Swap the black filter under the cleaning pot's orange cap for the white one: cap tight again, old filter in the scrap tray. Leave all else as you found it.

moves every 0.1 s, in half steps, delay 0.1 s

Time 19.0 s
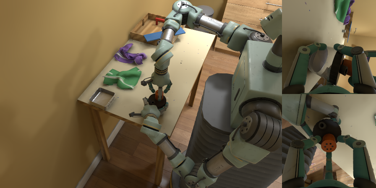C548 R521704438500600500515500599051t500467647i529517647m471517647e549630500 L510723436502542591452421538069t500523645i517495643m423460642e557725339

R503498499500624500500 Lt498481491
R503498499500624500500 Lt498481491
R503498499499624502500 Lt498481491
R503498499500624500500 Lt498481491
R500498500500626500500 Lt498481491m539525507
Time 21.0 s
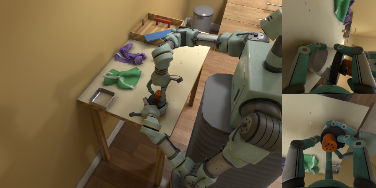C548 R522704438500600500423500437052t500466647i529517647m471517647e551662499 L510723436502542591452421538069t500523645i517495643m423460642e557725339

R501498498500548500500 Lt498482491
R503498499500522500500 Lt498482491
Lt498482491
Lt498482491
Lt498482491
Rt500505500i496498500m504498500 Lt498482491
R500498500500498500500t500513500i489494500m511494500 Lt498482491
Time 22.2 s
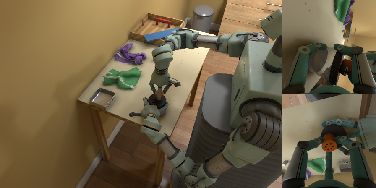C548 R522704438500600500408500460035t500475649i523514649m478513649e551665498 L510723436502542591452421538069t500523645i517495643m423460642e557725339

R501498498502450501500t500523488i473484482m528484482 Lt498482491
R503496499502428501500i473484483m527485483 Lt498482491
R503496499500402500500 Lt498482491m539524508
R502496501500382500500i474484484e500470511 Lt498482491
R500496500500372500500 Lt498482491
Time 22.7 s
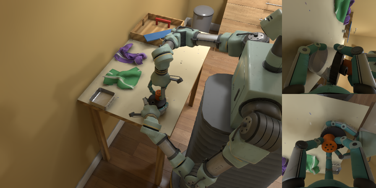C548 R521704438500600500434500425033t500476646i521513647m478512647e551662499 L510723436502542591452421538069t500523645i517495643m423460641e557725339

R501496498500368500500 Lt498482491
R501496498500368500500 Lt498482491
R503496499500368500500 Lt498482491
R502496501500368500500 Lt498482491
R502496501502368501500 Lt498482491
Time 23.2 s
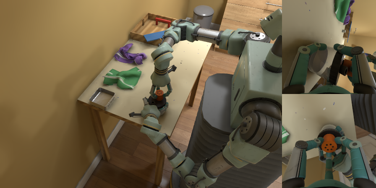C548 R521704438500600500528500404033t500476646i521513647m478512647e551653501 L510723436502542591452421538069t500523645i517495643m423460642e557725339

R501496498502370501500 Lt498482491
R501494498500370500500 Lt498482491
R503494499500368500500 Lt498482491
R502494501500368500500 Lt498482491
R503494499499368502500 Lt498482491
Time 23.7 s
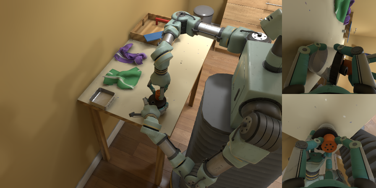C548 R521704438500600500597500474033t500476646i521513646m478512647e550643502 L510723436502542591452421538069t500523645i517495643m423460642e557725339

R503494499499368502500 Lt498482491
R503494499499368502500 Lt498482491
R502494501502368501500 Lt498482491
R500494500502368501500 Lt498482491
R501496498500368500500 Lt498482491
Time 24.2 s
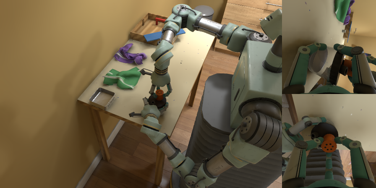C548 R521704438500600500572500569033t500475647i522512646m479512647e550634501 L510723436502542591452421538069t500523645i517495643m423460642e557725339

R503496499500368500500 Lt498482491
R502496501500368500500 Lt498482491
R502496501500368500500 Lt498482491
R500494500500368500500 Lt498482491
R501494498500368500500 Lt498482491
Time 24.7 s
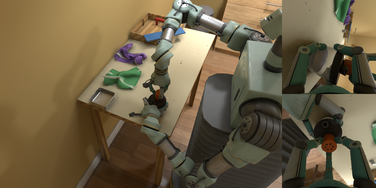C548 R521704438500600501478499598033t500475647i522512646m479512646e549627499 L510723436502542591452421538069t500523645i517495643m423460642e557725339

R501496498500368500500 Lt498482491
R503496499500368500500 Lt498482491
R502496501500368500500 Lt498482491
R502496501500368500500 Lt498482491
R503496499500372500500 Lt498482491
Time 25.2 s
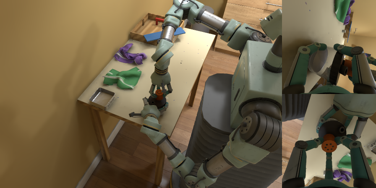C548 R521704438500600500405499532033t500476646i522512647m479512646e549620497 L510723436502542591452421538069t500523645i517495643m423460641e557725339

R503494499500394500500 Lt498482491
R501494498500420500500 Lt498482491
R502492501500446500500 Lt498482491
R500492500500464500500 Lt498482491
R501492498500480500500 Lt498482491
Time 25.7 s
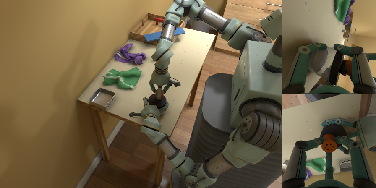C548 R521703438500600500409500458033t500476646i522512647m479513646e549616496 L510723436502542591452421538069t500523645i517495643m423460642e557725339

Lt498482491
Lt498482491
Lt498482491
R502498501 Lt498482491
R502494501 Lt498482491
R503478499500504500500t500522490m525483484 Lt498482491
R502458501500510500500 Lt498482491
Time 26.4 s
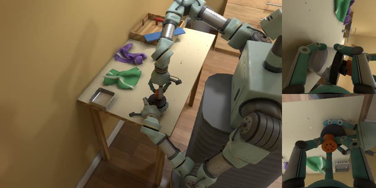C548 R521702438500600500413500450033t500476646i522512647m479513646e550615496 L510723436502542591452421538069t500523645i517495643m423460642e557725339

R501434507500518500500 Lt498482491
R501428522500522500500 Lt498482491
R498462554500530500500 Lt498482491
R496510586501538498500 Lt498482491
R495546608501542498500 Lt498482492
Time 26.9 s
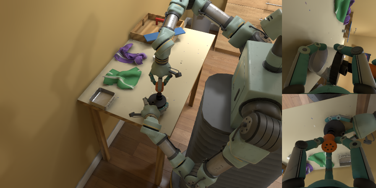C548 R521691442499600500408499462033t500476646i522512646m479512646e555609499 L510723436502542591452421538069t500523645i517495643m423460642e557725339

R497558613500542500500 Lt498482492
R497560613500542500500 Lt498482491
R498564607500542500500 Lt498482491
R496578586502534501500 Lt498482491
R499594561502522501500 Lt498482491
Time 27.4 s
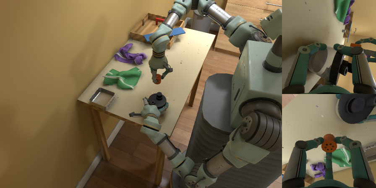C548 R520703467500600499400500494033t500476646i522512646m479512646e566618514 L510723436502542591452421538069t500523645i517495643m423460641e557725339

R501594531 Lt498482491
R500580511502504501500 Lt498482491
R500560500 Lt498482491
R501542498 Lt498482491
R502522496500500500500 Lt498482491
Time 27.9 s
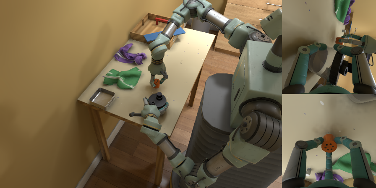C548 R520723475500600500400500504033t500476646i522512646m479512646e566630517 L510723436502542591452421538069t500523645i517495643m423460641e557725339

Lt498482491
R501498498 Lt498482491
Lt498482491
Lt498482491
Lt498482491
Lt498482491
Lt498482491
R499496497 Lt498482491
Lt498482491
Lt498482491
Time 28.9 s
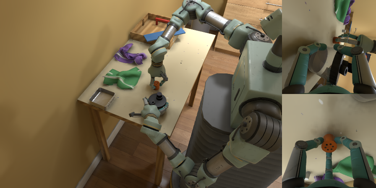C548 R520726475500600500400500504033t500476646i522512646m479512646e565632516 L510723436502542591452421538069t500523645i517495643m423460641e557725339

Lt498482491
Lt498482491
Lt498482491
Rt500512496i485492494m514491494 Lt498482491
R502498496500504500500t500501500i499500500m501500500 Lt498482491
R502498496500506500500t500499500i501501500m499501500 Lt498482491
R501496498500506500500t500498500i502501500m498501500 Lt498482491
R501484498500504500500t500497499i503501499m497501499 Lt498482491
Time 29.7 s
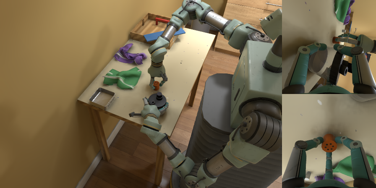C548 R520726475500600500400500507038t500474647i524514647m477514647e565632516 L510723436502542591452421538069t500523645i517495643m423460641e557725339

R503466499t500493499i505503499m494503499 Lt498482491
R502438490t500495500 Lt498482491
R504414477m497502500 Lt498482491m539525508
R504404451t500499500 Lt498482491
R507412422 Lt498482491
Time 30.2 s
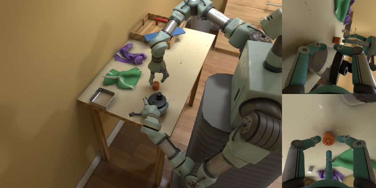C548 R520714473500600500400500508050t500467647i529516646m471516646e566627516 L510723436502542591452421538069t500523645i517495643m423460641e557725339

R507424398 Lt498482491
R507434387 Lt498482491
R506438384 Lt498482491
R509442383 Lt498482491
R509470399 Lt498482491
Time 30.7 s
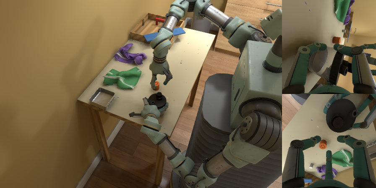C548 R521698450500600500400500508050t500467646i529517646m471516646e558616506 L510723436502542591452421538069t500523645i517495643m423460641e557725339

R506518428 Lt498482491
R503554460 Lt498482491
R501560483 Lt498482491
R502542496499500502500 Lt498482491
Lt498482491
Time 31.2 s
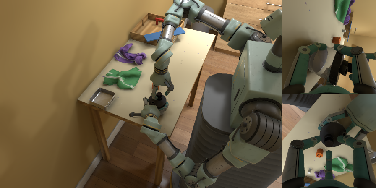C548 R521704437501600500400501508050t500467646i529517646m471516646e549619497 L510723436502542591452421538069t500523645i517495643m423460641e557725339

Lt498482491
Lt498482491
Lt498482491
Lt498482491
Lt498482491
Rt500504500i497498500m503498500 Lt498482491
R500498500500504500500t500512500i490495500m510494500 Lt498482491
R501498503i490495500m510494500 Lt498482491
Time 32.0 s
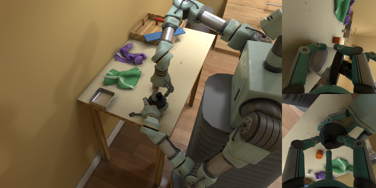C548 R522705438500600500400500508046t500469646i528516646m473515646e549621497 L510723436502542591452421538069t500523645i517495643m423460641e557725339

R501498503500504500500t500512500i490494500m510494500 Lt498482491
Rt500505500i491494500m509495500 Lt498482491
Rt500505500i496497500m505498500 Lt498482491
R501498498t500502499i499499499m501499499 Lt498482491
Rt500507497i492496496m508496496 Lt498482491
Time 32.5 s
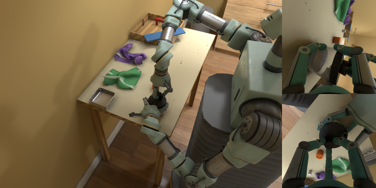C548 R521705438500600500401500510023t500481647i518510647m483509648e549621497 L510723436502542591452421538069t500523645i517495643m423460641e557725339

R501496498t500512494i485492492m514492492 Lt498482491
R501484498500498500500t500515493i482490490m518490490 Lt498482491
R501466498500496500500t500514493 Lt498482491
R500444500m517490490 Lt498482491
R496432500499500502500t500513494 Lt498482491
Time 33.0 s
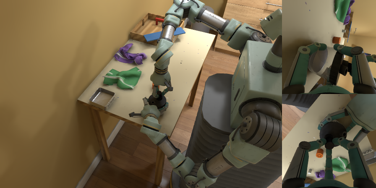C548 R521702438500600500400500509020t500483646i517510646m484509646e549619497 L510723436502542591452421538069t500523645i517495643m423460641e557725339

R472446505499512506500 Lt498482491
R440470510500524511500 Lt498482491
R416498515499534513500 Lt498482492
R402512517500536515500 Lt498482491
R400522518499538517500 Lt498482491
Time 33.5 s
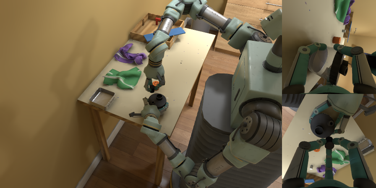C548 R510695440494600500403494523020t500483646i516510646m484509646e551614497 L510723436502542591452421538069t500523645i517495643m423460641e557725339

R398524517496540518500 Lt498482491
R400524518494540519500 Lt498482491
R400522518494540519500 Lt498482491
R400522518494538519500 Lt498482491
R398522517494538519500 Lt498482491
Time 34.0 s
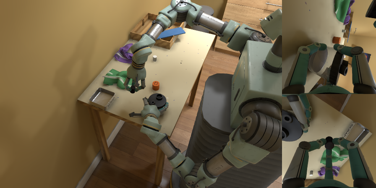C548 R486700445481598500416483552020t500483646i516510646m484509646e546622493 L510723436502542591452421538069t500523645i517495643m423460641e557725339

R399524516492538518500 Lt498482491
R398524517489538519500 Lt498482491
R398522517489538519500 Lt498482491
R400522518489538519500 Lt498482491
R405522516487536518500 Lt498482491
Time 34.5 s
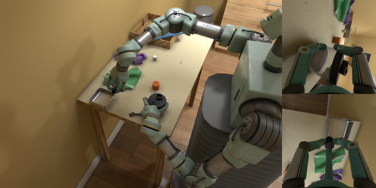C548 R462706449468595501438478575020t500483646i516510646m484509646e540632486 L510723436502542591452421538069t500523645i517495643m423460641e557725339

R414520516487532518500 Lt498482492
R431516511489526515500 Lt498482492
R453510507493518510500 Lt498482491
R474504504 Lt498482491m539524508
Lt498482491
